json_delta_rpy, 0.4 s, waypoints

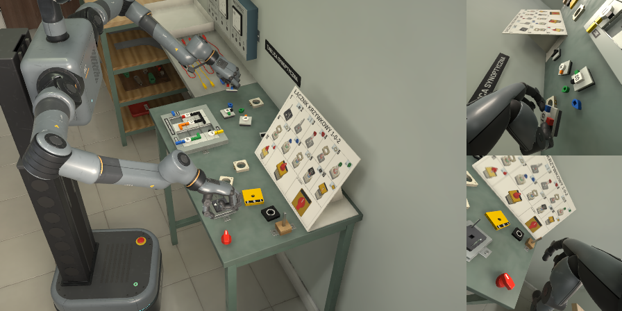R 541 -402 143, 17 -31 -93, 97 22 10, 39, tips 17 8 116, 27 84 117, 6 44 75, -13 40 67. L 593 354 76, 35 27 -90, -76 64 -10, 10, tips 17 -27 108, 25 -64 109, 6 -44 66, -13 -42 58. Camera 538 -1415 1292, 2 74 -67, 100 -4 -1

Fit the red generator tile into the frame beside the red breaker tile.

{"right": {"position": {"x": 0.1, "y": -0.2, "z": -0.1}, "grip": 0.40, "thumb": {"thumb_x": 0.1, "thumb_y": 0.0, "thumb_z": 0.0}, "index": {"index_x": -0.2, "index_y": 0.0, "index_z": 0.0}, "middle": {"middle_x": 0.0, "middle_y": 0.4, "middle_z": -0.7}, "ring": {"ring_x": -0.2, "ring_y": 0.0, "ring_z": -0.4}}, "left": {"position": {"x": -26.8, "y": -17.5, "z": 4.5}, "rotation": {"roll": 0.0, "pitch": 0.3, "yaw": -17.5}, "grip": 0.00, "thumb": {"thumb_x": 0.1, "thumb_y": -2.8, "thumb_z": -0.8}, "index": {"index_x": 0.0, "index_y": 4.1, "index_z": -1.9}, "middle": {"middle_x": 0.0, "middle_y": 0.0, "middle_z": -0.9}, "ring": {"ring_x": 0.0, "ring_y": -1.0, "ring_z": -0.4}}}
